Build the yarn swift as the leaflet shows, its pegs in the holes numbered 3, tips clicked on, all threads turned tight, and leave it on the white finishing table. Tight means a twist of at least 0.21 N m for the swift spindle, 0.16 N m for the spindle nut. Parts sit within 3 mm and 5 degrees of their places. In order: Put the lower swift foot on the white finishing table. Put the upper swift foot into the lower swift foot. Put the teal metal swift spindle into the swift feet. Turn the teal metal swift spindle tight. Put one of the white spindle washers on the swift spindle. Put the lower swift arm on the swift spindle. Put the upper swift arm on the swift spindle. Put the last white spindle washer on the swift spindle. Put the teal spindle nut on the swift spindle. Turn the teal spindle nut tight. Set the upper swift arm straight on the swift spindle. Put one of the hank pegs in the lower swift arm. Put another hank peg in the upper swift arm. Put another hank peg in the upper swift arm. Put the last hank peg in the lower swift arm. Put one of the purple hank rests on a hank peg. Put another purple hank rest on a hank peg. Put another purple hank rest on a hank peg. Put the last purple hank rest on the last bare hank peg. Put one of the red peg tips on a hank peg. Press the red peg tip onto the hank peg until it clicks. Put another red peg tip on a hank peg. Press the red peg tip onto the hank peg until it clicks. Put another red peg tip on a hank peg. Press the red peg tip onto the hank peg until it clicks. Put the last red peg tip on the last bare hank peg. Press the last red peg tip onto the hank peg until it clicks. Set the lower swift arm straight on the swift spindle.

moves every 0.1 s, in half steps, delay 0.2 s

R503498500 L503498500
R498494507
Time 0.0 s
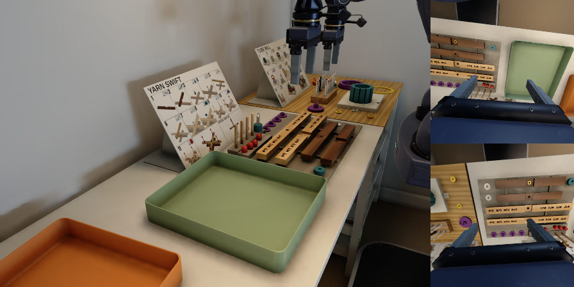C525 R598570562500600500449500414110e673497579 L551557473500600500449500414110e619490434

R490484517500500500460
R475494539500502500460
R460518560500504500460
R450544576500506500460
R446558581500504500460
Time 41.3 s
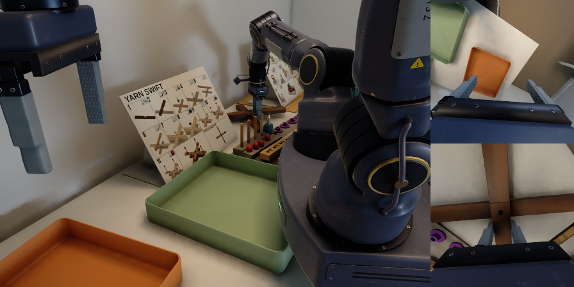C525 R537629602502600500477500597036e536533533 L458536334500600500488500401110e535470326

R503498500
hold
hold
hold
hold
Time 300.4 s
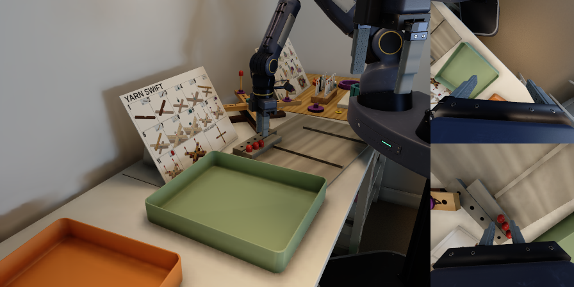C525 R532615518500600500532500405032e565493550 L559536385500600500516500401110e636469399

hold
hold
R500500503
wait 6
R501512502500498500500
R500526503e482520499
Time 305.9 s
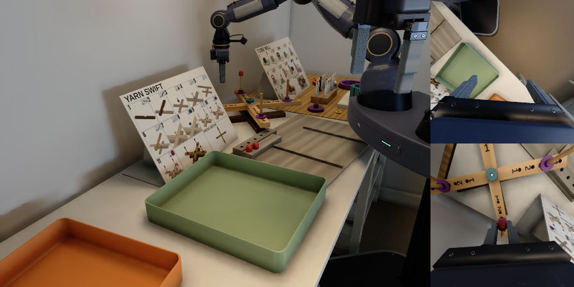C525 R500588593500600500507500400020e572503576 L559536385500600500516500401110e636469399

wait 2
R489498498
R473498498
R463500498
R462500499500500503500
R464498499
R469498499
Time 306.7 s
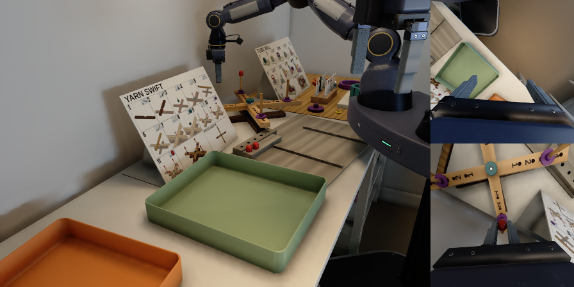C525 R495588593500600500507500400020e568508575 L559536385500600500516500401110e636469399

R482498499
R494502499
R503520500
R503538500
R503538500
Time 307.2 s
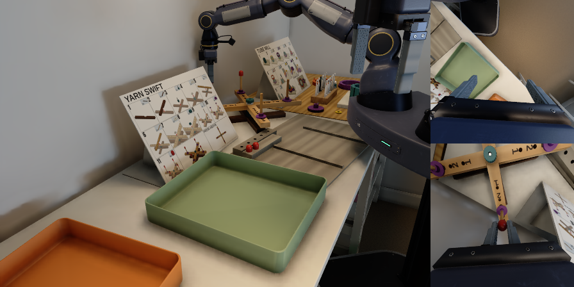C525 R488589593499600500507500400020e563514573 L559536385500600500516500401110e636469399

R502526499
R503508498
R504496499
R504488499
R503484500
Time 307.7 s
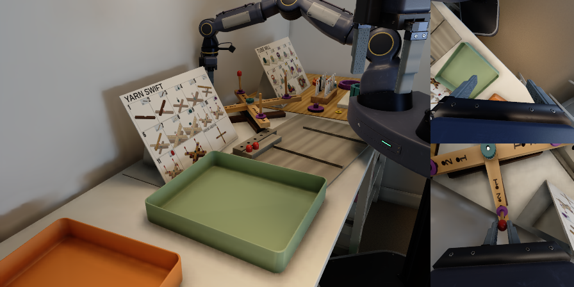C525 R488595593499600500507500400020e562516574 L559536385500600500516500401110e636469399

R502486499
hold
hold
hold
hold
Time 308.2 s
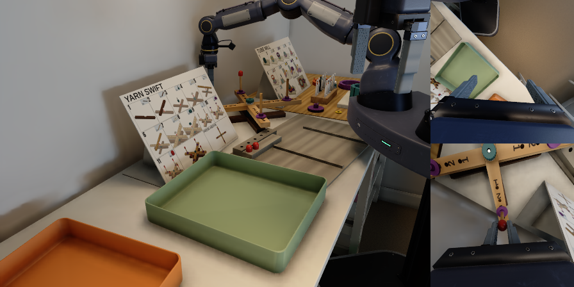C525 R488593593499600500507500400020e562515574 L559536385500600500516500401110e636469399

hold
hold
hold
hold
hold
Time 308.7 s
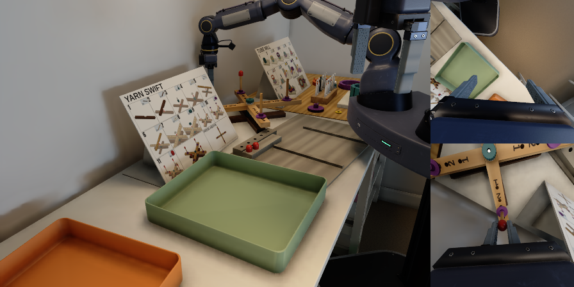C525 R488593593499600500507500400020e562515574 L559536385500600500516500401110e636469399

hold
R502498499500500500510
R503498498500500500508
hold
R503498500
R503504500
R503520500
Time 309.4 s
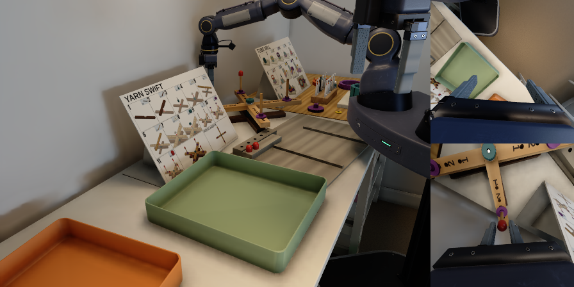C525 R488593593499600500507500400030e562515574 L559536385500600500516500401110e636469399

R502538499
R502554499
R502560499
R503550500
R503538500
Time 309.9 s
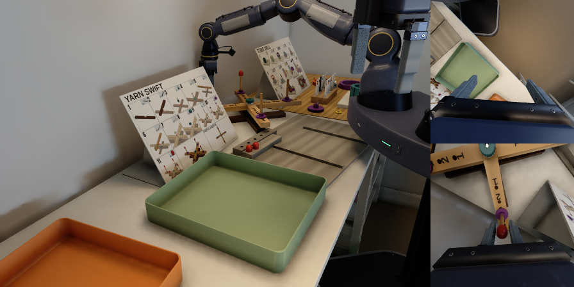C525 R488600593500600499507499400028e561519574 L559536385500600500516500401110e636469399

R502526499
R503522498
R503520500
R503520500
R502520499
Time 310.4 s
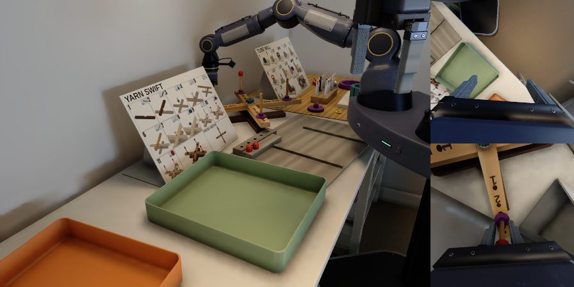C525 R488611593499600500507500400028e559523575 L559536385500600500516500401110e636469399

R503522498
R504520499
hold
hold
hold
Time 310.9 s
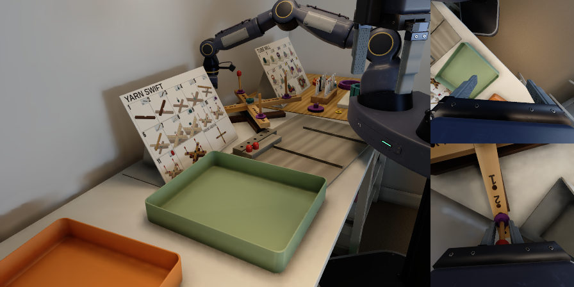C525 R488614593499600500507500400028e559526575 L559536385500600500516500401110e636469399

hold
hold
hold
R504498499
R504488499
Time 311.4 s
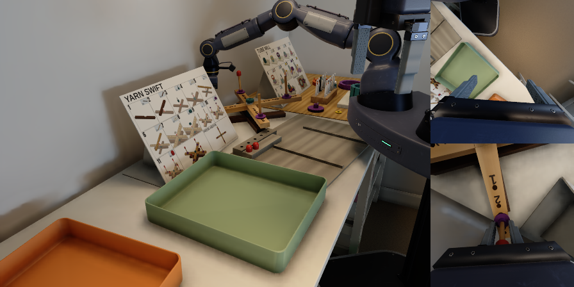C525 R488614593499600500507500400028e559526575 L559536385500600500516500401110e636469399

R503478498
R503466498
R502446499
R503430500
R503420500e514468499
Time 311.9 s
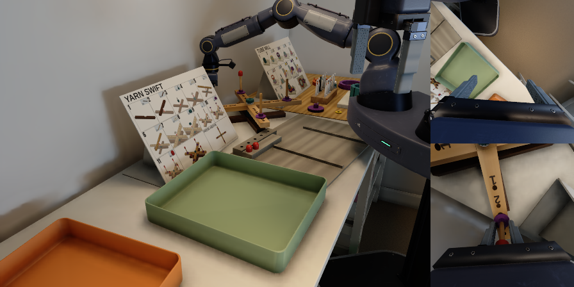C525 R488610593499600500507500400028e560523575 L559536385500600500516500401110e636469399

R503416498
R502418499
R505418496
R527430482
R552442463500500500504
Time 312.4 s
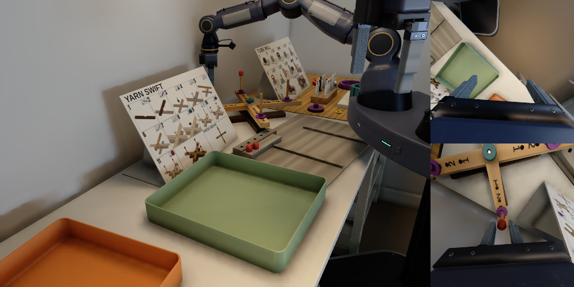C525 R488590593499600500507500400028e563514574 L559536385500600500516500401110e636469399

R576470438
R588500421
R588520411
R585528403
R574534402
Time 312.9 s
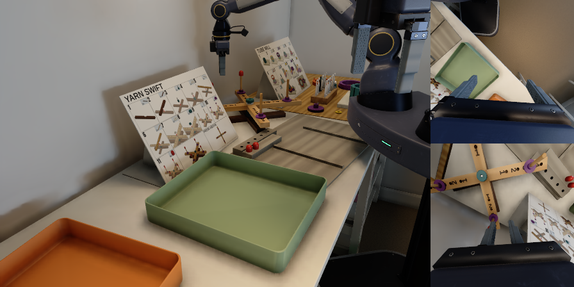C525 R502579582499600500507500400028e576495572 L559536385500600500516500401110e636469399

R566540398e515478484
R556544392
R548546391
R538550388500500497500
R530552390
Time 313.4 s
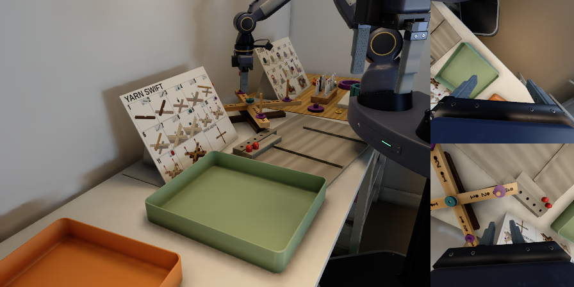C525 R520589555499600500507500400032e584485567 L559536385500600500516500401110e636469399

R521556389
R515558394
R508558408
R506556428
R503550450
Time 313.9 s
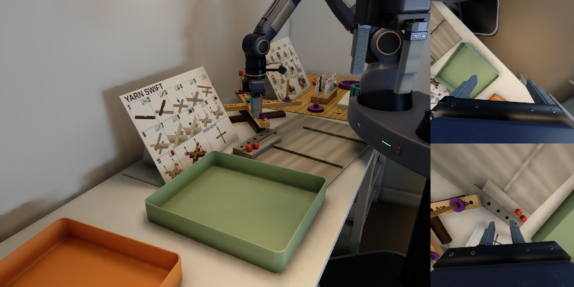C525 R527604525500600500507500400032e572488555 L559536385500600500516500401110e636469399

R501538472e471528482
R500518490
R500506497
hold
hold
